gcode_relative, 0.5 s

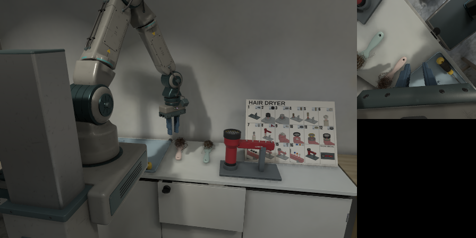R 421 -159 177, 1 0 -100, -80 60 -1, 26. Base. Camera -568 -400 557, 93 20 -31, 21 -98 -2

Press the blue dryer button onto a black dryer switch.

G91 G1 X-7.9 Y119.3 Z-26.6 A0.0 B-0.3 C14.9 S26.2
